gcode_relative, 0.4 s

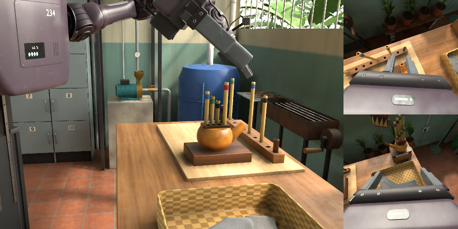R 671 -244 401, 74 20 -65, 26 -96 1, 110. L 622 393 294, 60 5 -80, 7 -100 0, 30. Base. Camera 740 -691 431, -32 91 -26, 94 34 1

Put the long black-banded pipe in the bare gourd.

T1 G91 G1 X-0.1 Y0.6 Z0.2
T2 G91 G1 X41.8 Y49.3 Z-35.5 A0.1 B-1.9 C1.6 S29.7
